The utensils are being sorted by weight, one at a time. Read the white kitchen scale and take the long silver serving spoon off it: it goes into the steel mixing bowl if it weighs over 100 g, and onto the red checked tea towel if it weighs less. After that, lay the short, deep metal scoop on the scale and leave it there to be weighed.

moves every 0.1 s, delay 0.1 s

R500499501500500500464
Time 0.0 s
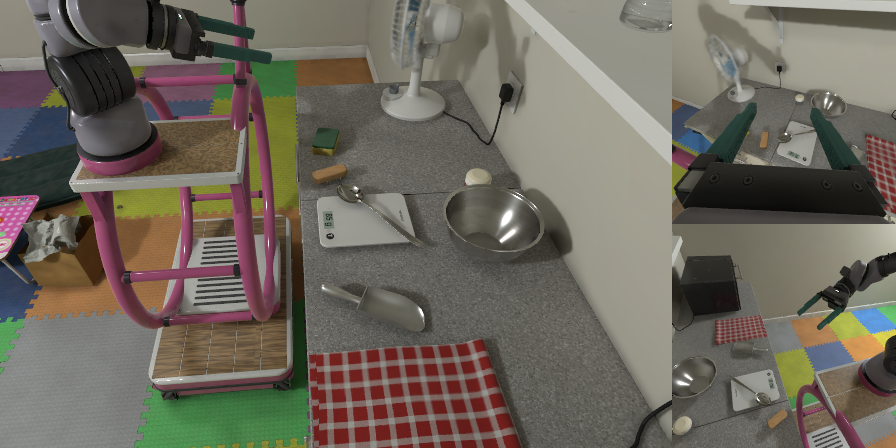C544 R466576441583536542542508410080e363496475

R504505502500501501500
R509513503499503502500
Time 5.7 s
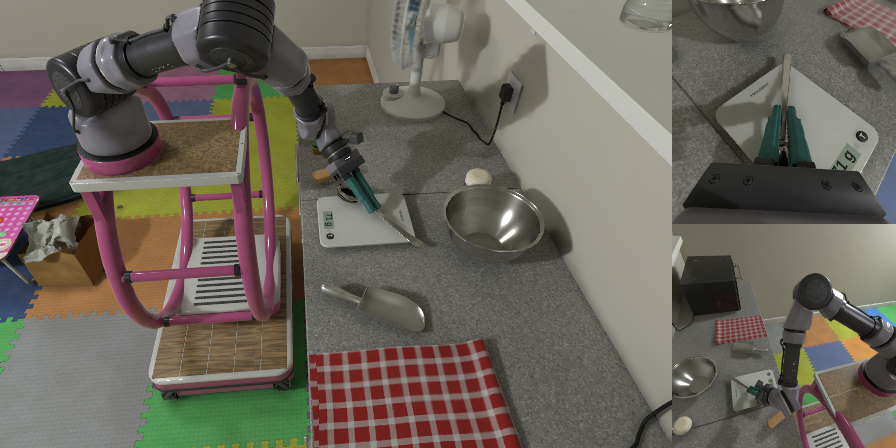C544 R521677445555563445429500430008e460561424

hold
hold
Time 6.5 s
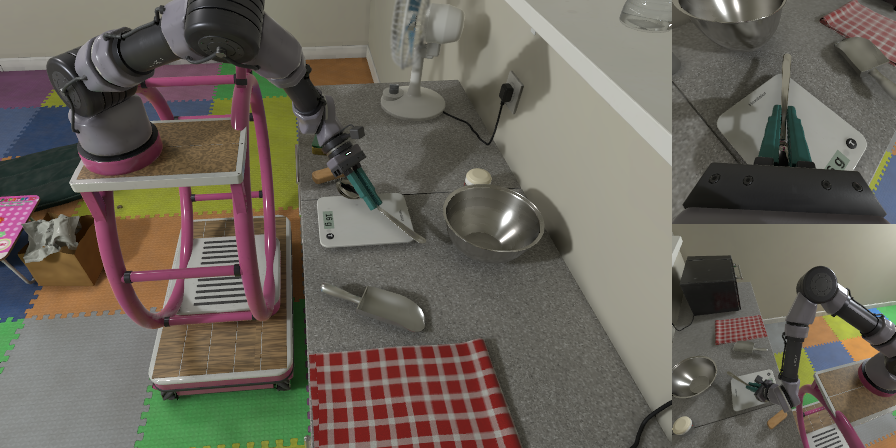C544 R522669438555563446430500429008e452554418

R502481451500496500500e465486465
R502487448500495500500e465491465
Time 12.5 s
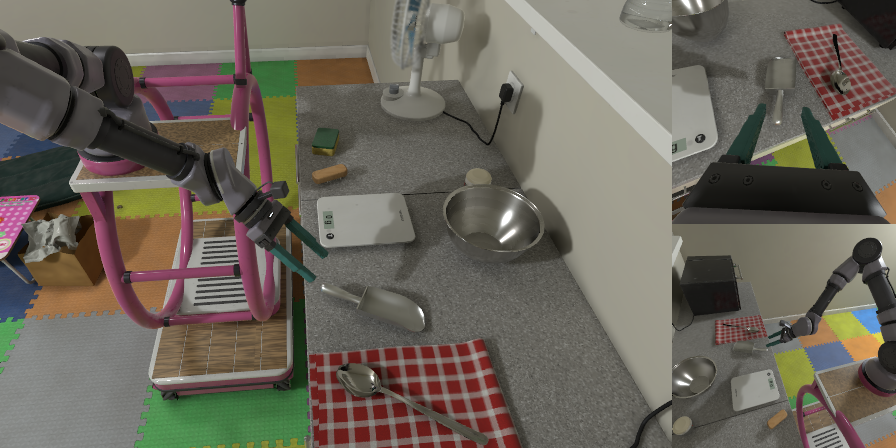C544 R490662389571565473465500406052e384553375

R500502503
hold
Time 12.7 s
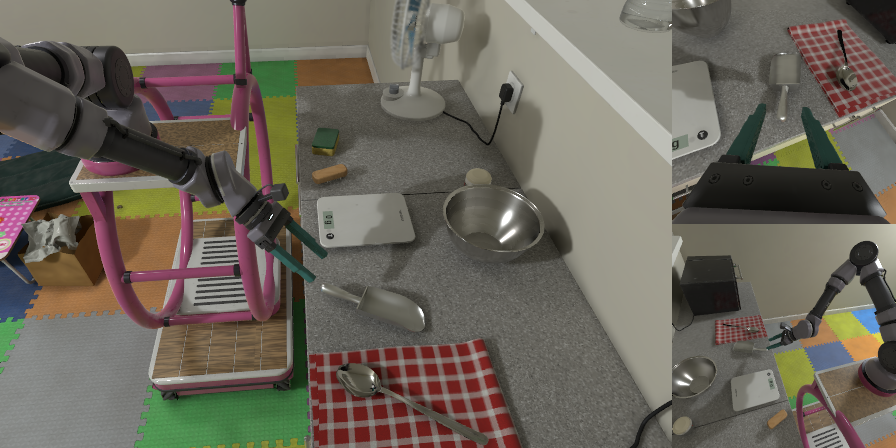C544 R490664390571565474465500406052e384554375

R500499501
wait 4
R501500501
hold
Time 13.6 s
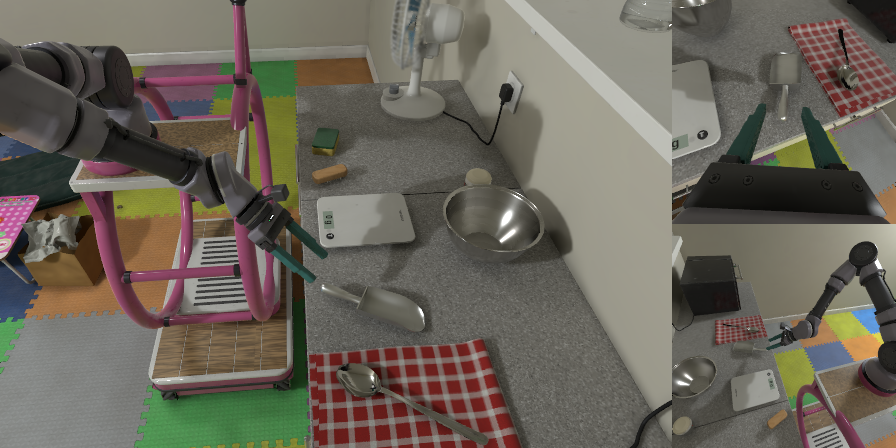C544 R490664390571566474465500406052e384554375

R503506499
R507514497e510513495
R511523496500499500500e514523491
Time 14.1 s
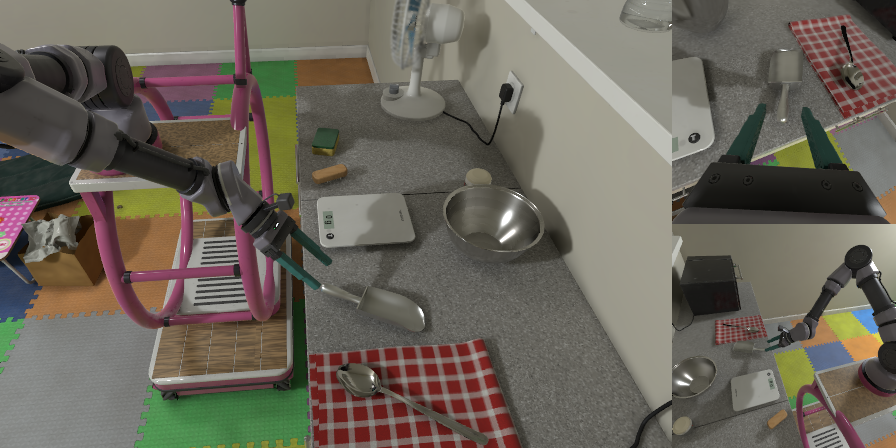C544 R493672388571566475466500406052e389563371

R509518497e508521493
R506513499
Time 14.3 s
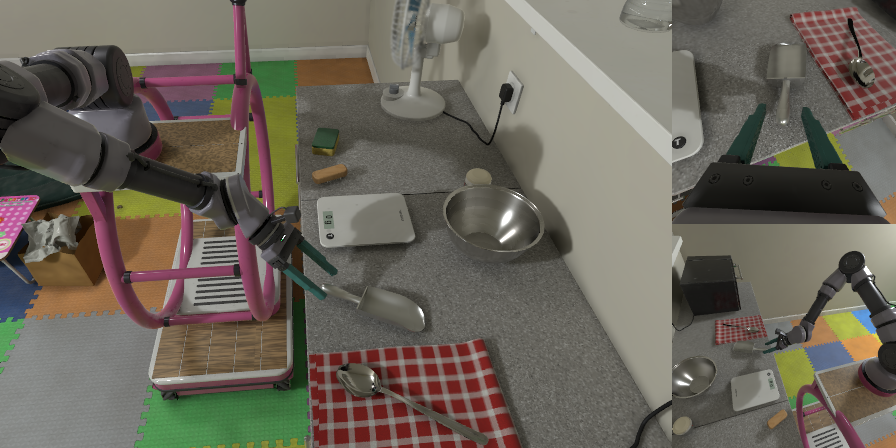C544 R495677387571566475467500406052e391567369

R504510500499500500460
R502505500499500500460
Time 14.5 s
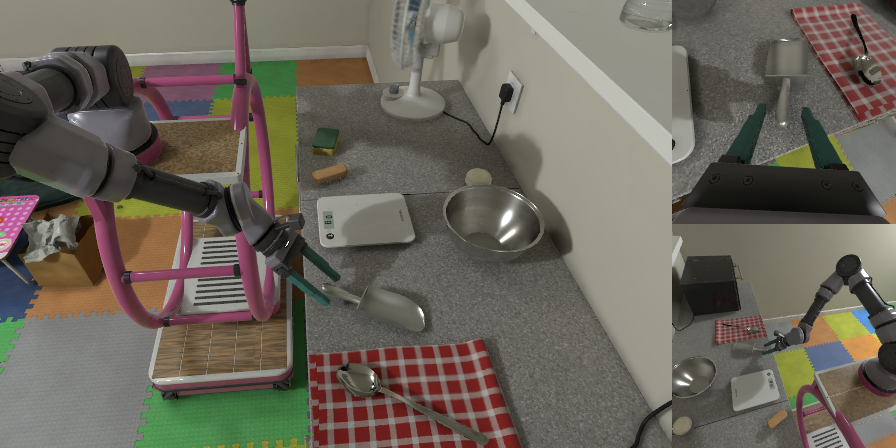C544 R497680387571566475467500406052e392570369

R501502500500500500460
hold
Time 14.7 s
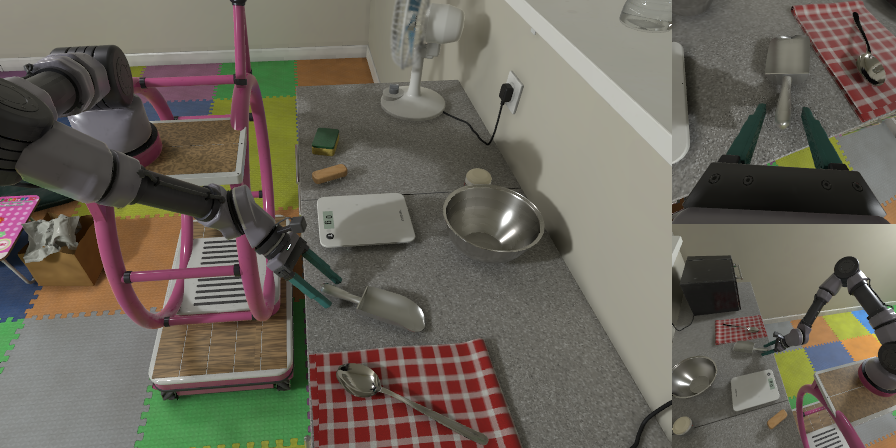C544 R497681387571565475467500406052e392571368

hold
R499498501500500500478
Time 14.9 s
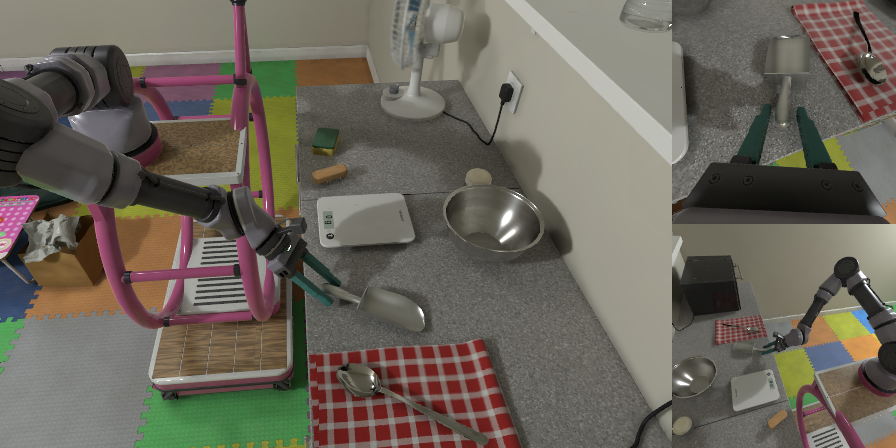C544 R497681387571566475467500406022e392571368

hold
hold
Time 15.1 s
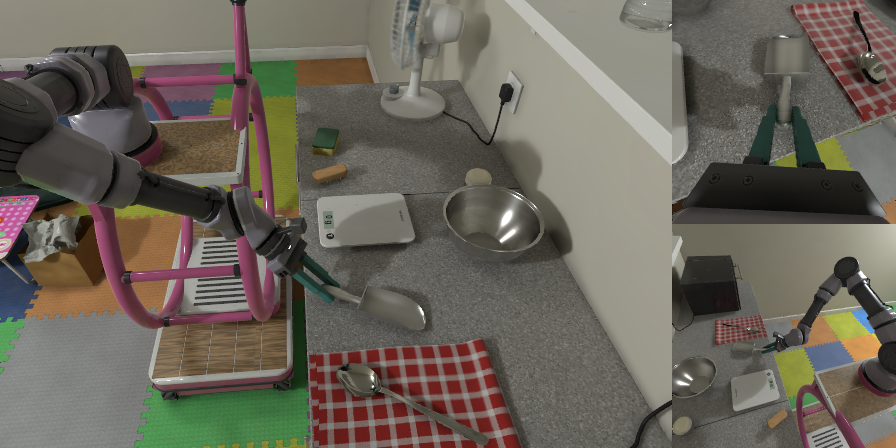C544 R497681387571566475467500406021e392571368

hold
hold
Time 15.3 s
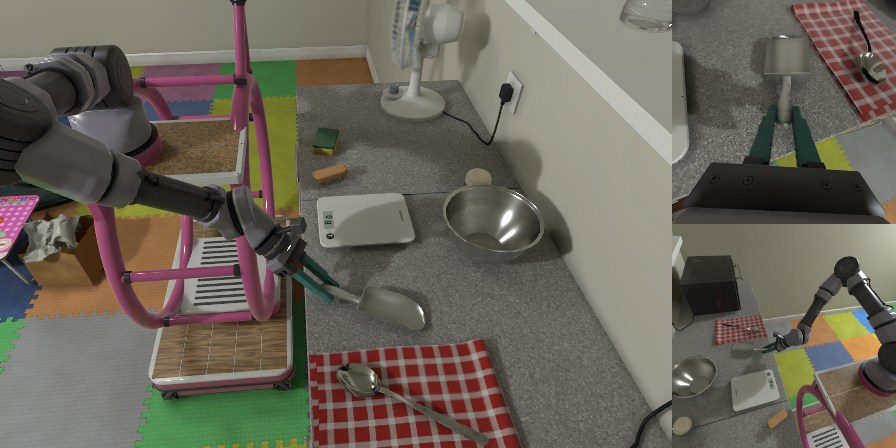C544 R497681387571566475467500406021e392571369

R500490504
R501481509
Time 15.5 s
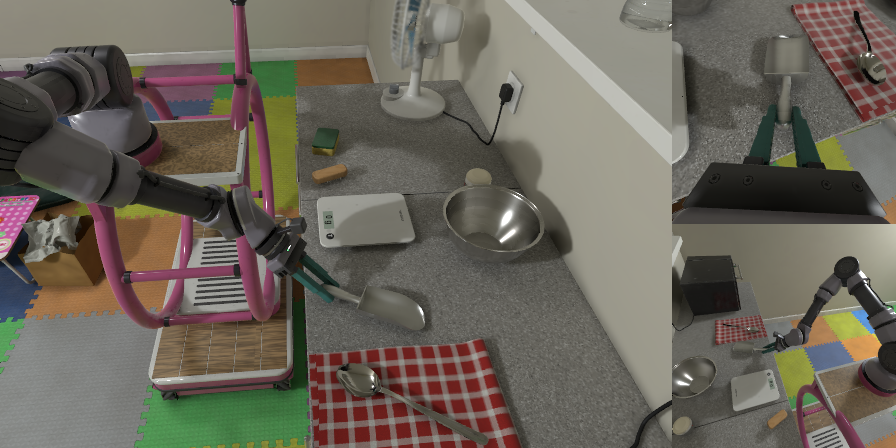C544 R497680387571566475467500406021e392569369

R501475522
R500474534500501500500
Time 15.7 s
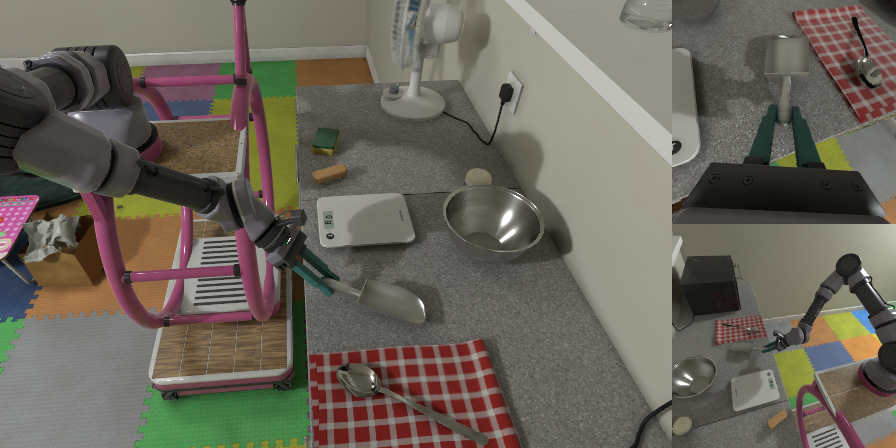C544 R497675391571566475467500406021e393565371

R500477544499502500500
R501481550499502499500
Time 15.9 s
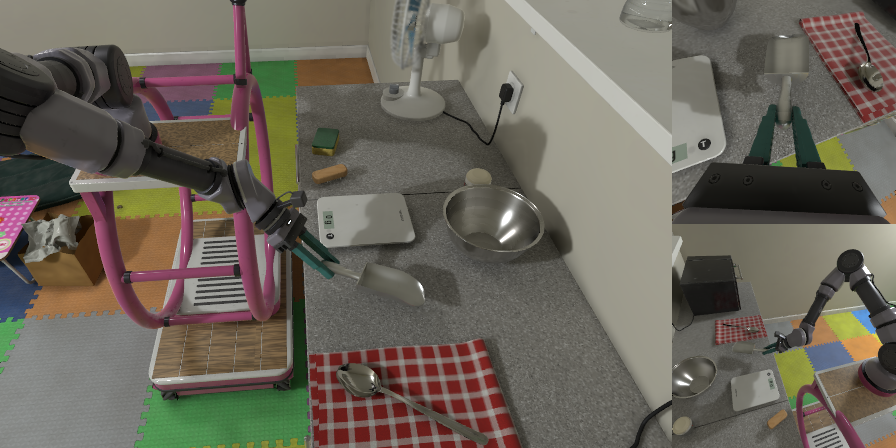C544 R497670400571566474465500406021e397560374

R501486552500502499500
R501490552500503500500
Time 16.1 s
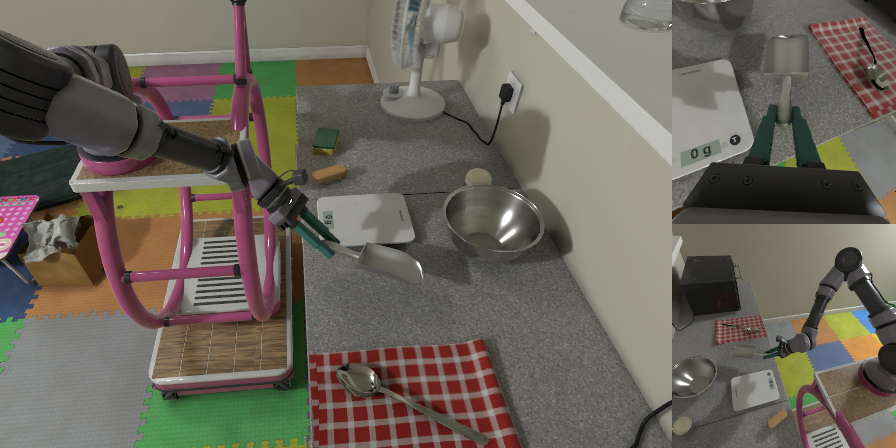C544 R497667410570565473464500407021e404559377

R501492553500503500500
R501494554500502500500
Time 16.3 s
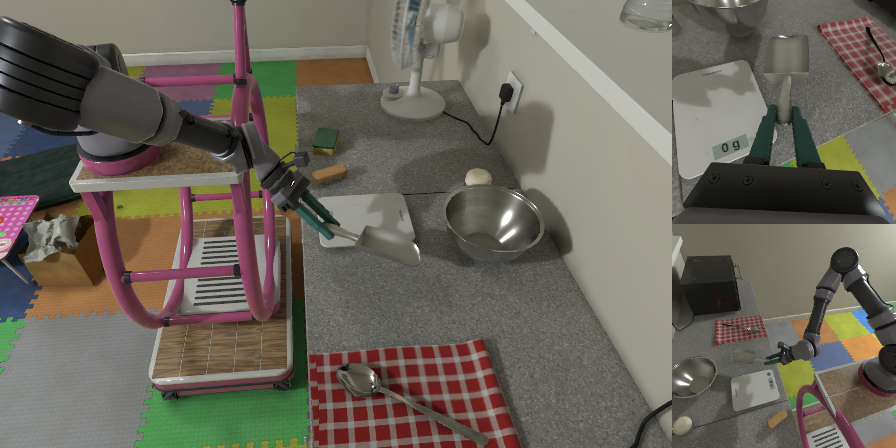C544 R497665421569566471461500408021e413558381

R500497554500502500500
R501499553500502500500
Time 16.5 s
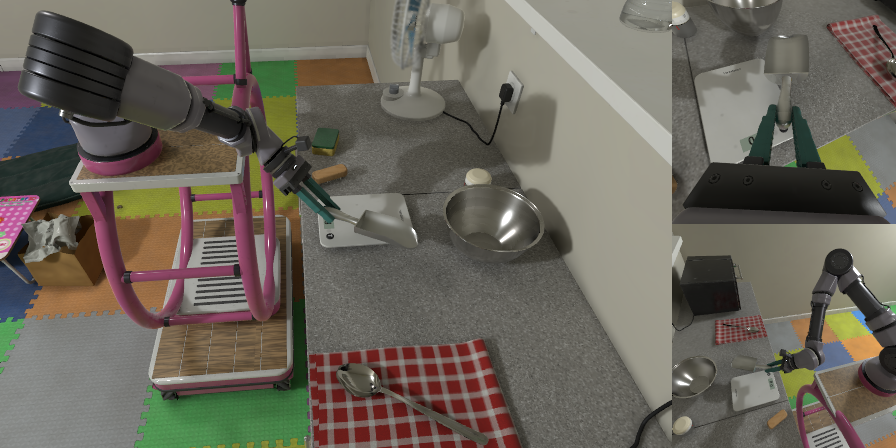C544 R497665433569566470460500408021e423559386

R501502550500502499500
R500505544
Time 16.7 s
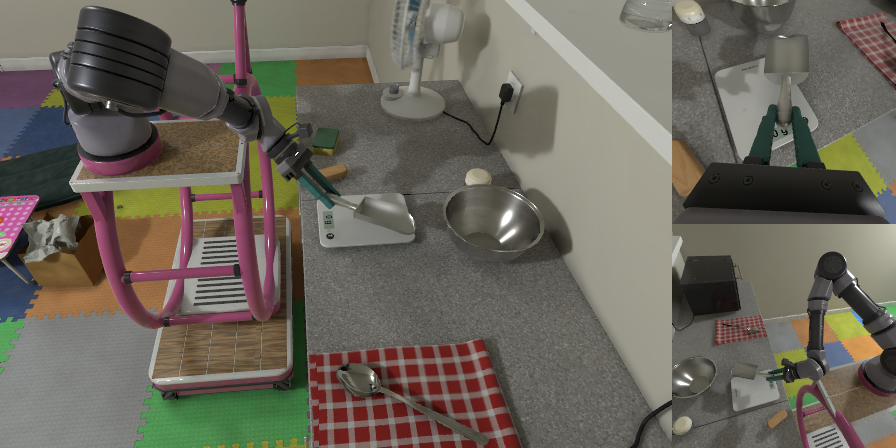C544 R498665443569566469458500409021e434560393

R500508532500501500500
R500509520
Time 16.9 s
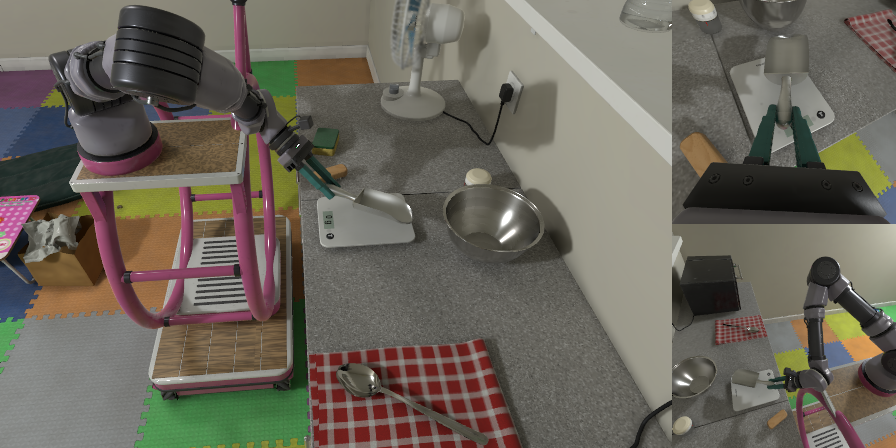C544 R498667451568566468458500409021e442562399

R500506509
hold
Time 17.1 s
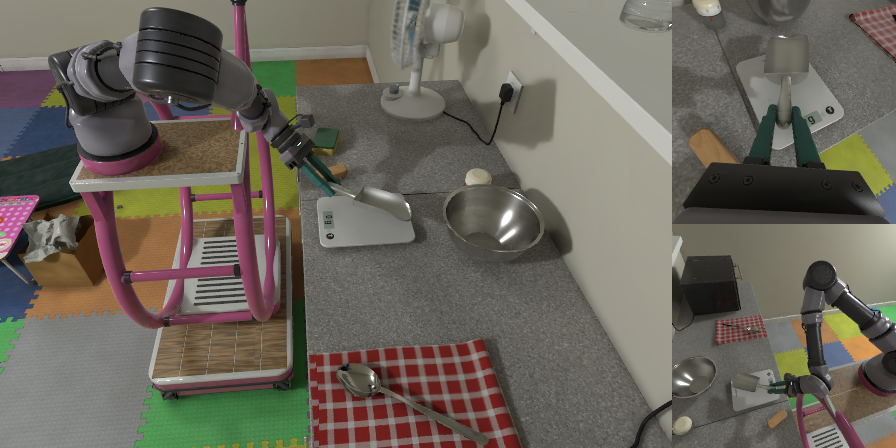C544 R498669453568566468457500410021e445564401

hold
hold
hold
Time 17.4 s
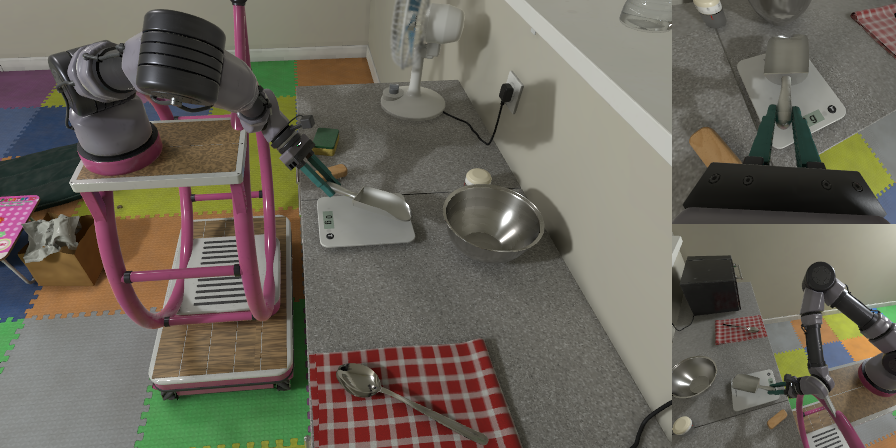C544 R498669453568566468458500409021e444564400

hold
R499498500
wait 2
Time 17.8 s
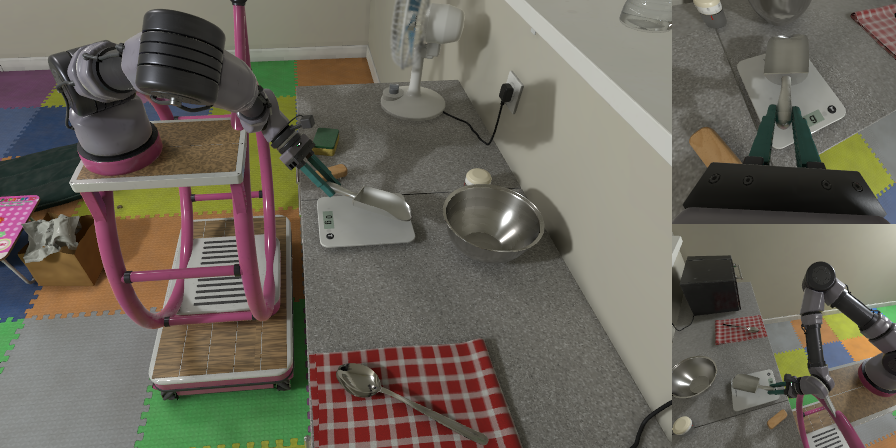C544 R498669453568566468458500409021e444563400

hold
R499505501
R499512501
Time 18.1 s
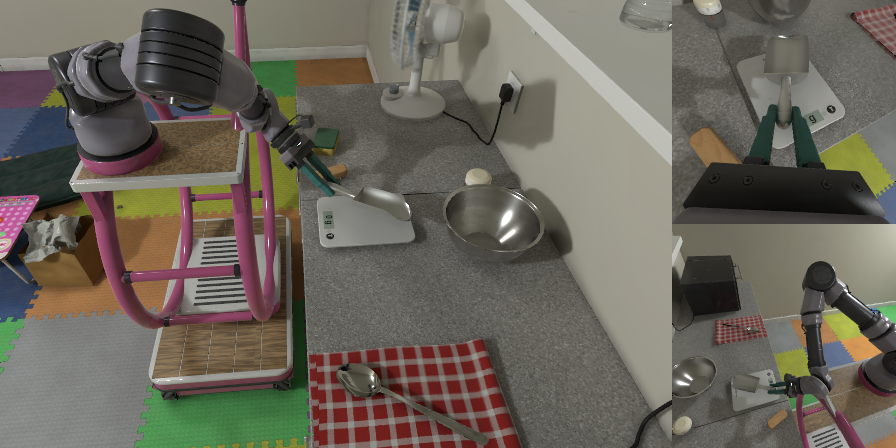C544 R498669453568566468458500409021e445564400

R500513500
R500511501
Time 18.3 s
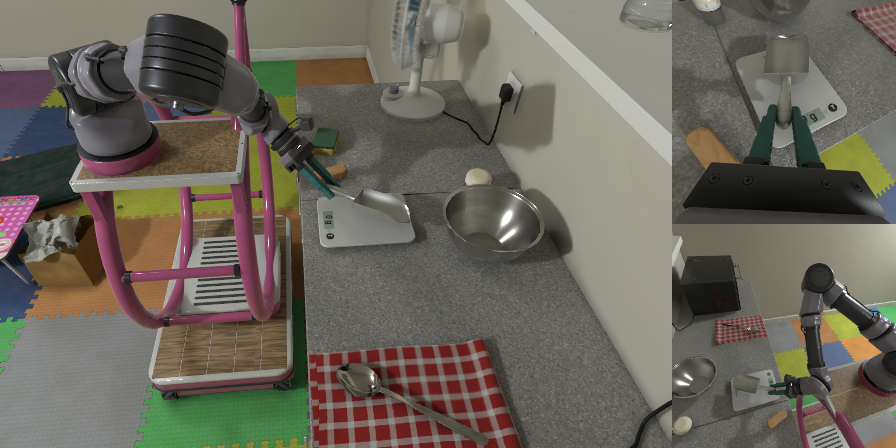C544 R497672453568566468458500409021e446567400

R499509501e504513498
R499507501500500500530e503512498
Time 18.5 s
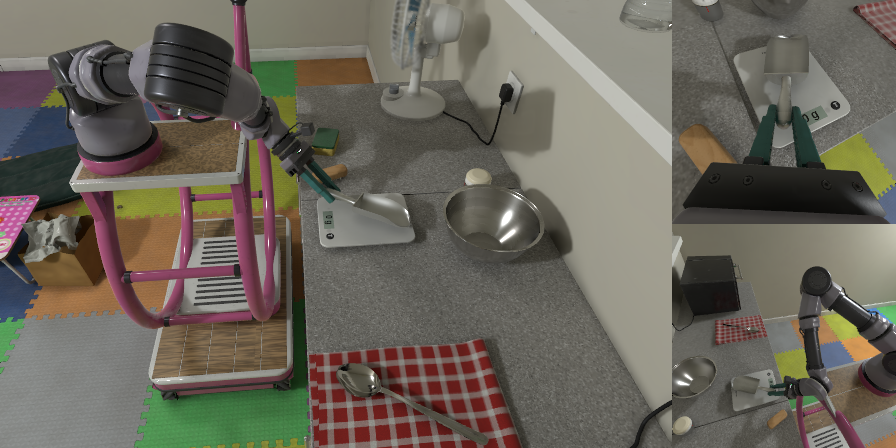C544 R498674453568566468458500409021e447570400

R500504500
hold
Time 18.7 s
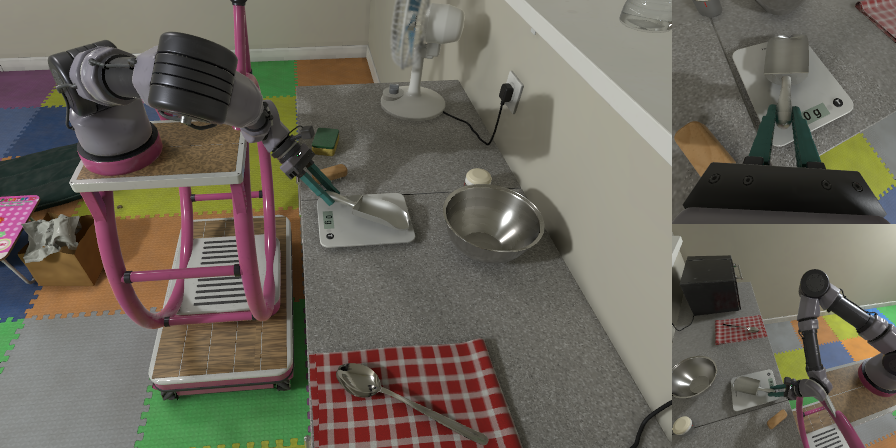C544 R497676453568566468457500409021e447571399

hold
hold
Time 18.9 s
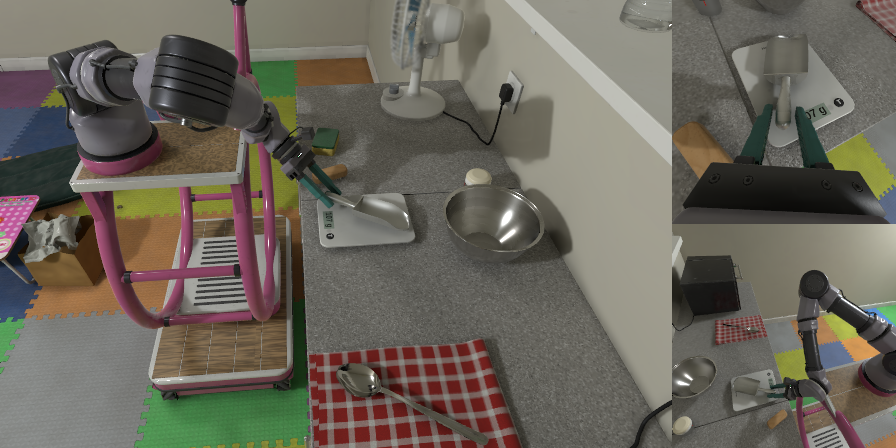C544 R498676453568566468458500409051e447572399

hold
hold
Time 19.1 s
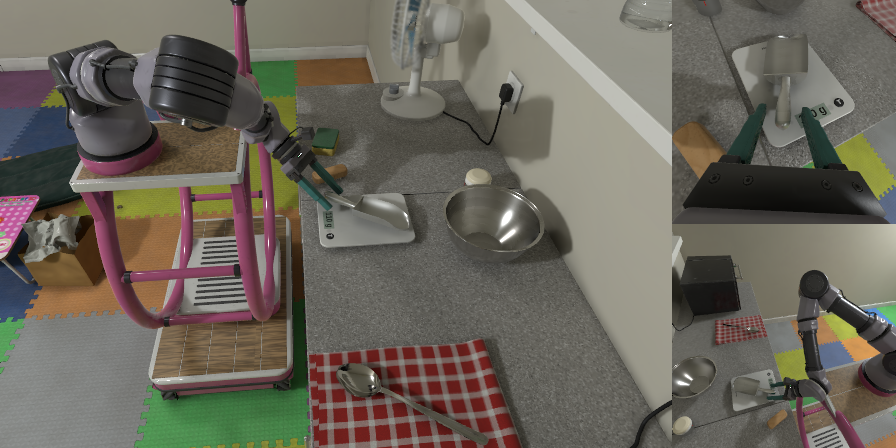C544 R498676453568566468458500409051e447572399

hold
R498489501
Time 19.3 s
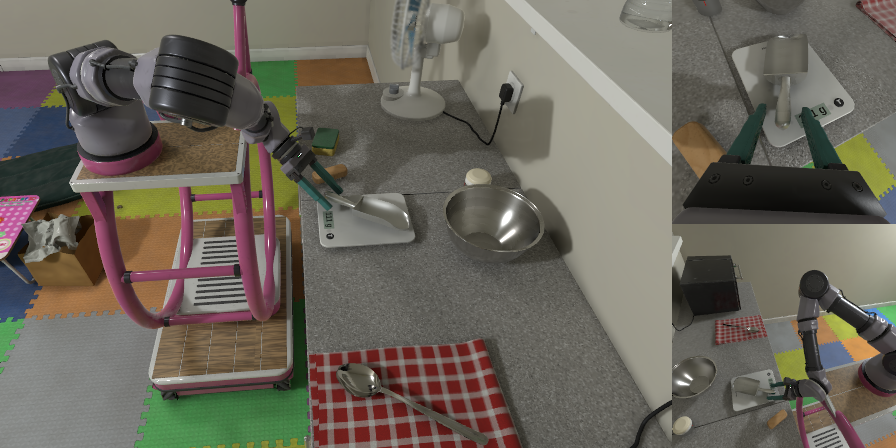C544 R498676453568566468458500409051e447572399

R497478502500500501528
R494465503501500503500
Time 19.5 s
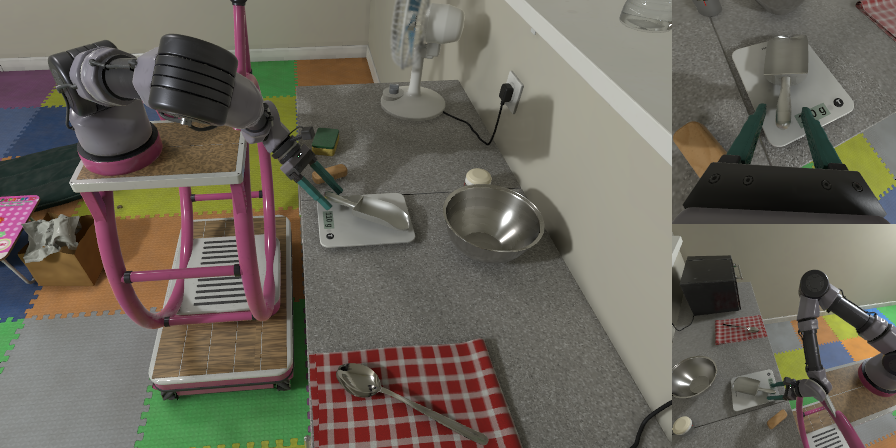C544 R497673453568566468458500409051e446567400

R492456504502500505500e472450503
R491451505502500505500e465447504
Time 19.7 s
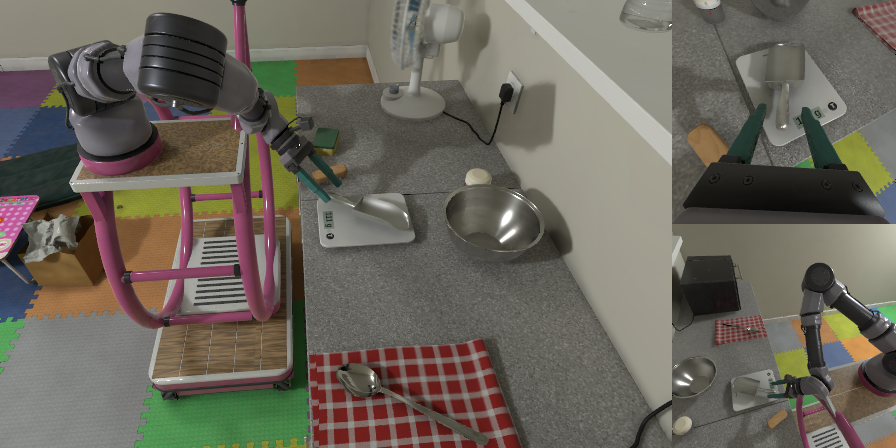C544 R496666453566568469458500409051e440556401

R491454505502500505500e464451506
R493464504502500503500e470463506
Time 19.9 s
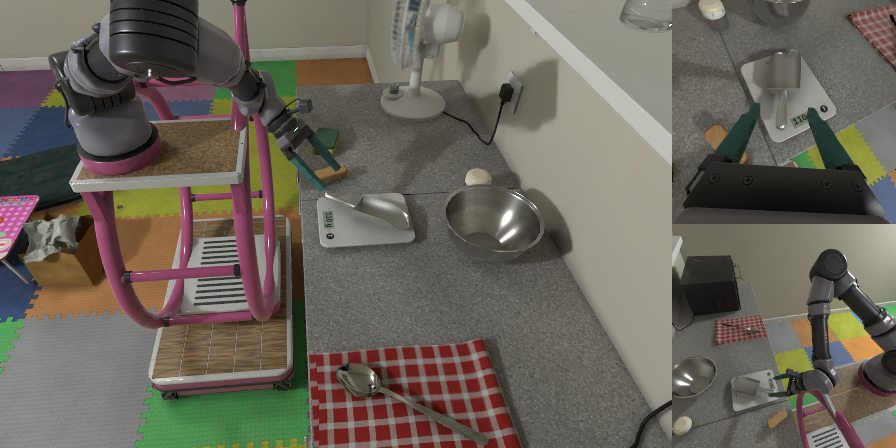C544 R494655454564571470458500409079e432545402

R495476503501500502500e479477504
R498488502
